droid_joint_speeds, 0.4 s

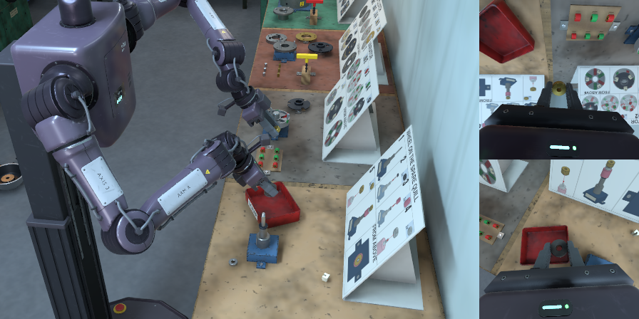R joints 29 20 -59 102 -31 -64 -111, 491 65 127, 54 29 -79, 47 -88 0, 32. L joints 98 71 -123 126 -42 -43 126, 484 277 183, 61 8 -79, 1 99 11, 27. Torso joints 881. Base. Camera 587 -1157 1082, -12 81 -57, 99 13 -1

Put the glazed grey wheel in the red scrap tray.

[0.22, -0.32, -0.42, -0.54, 0.37, 0.18, -0.09, 1.00, 0.00, -0.01, 0.00, 0.00, -0.01, -0.01, 0.01, 1.00, 0.000, 0.000, 0.000, 0.000]
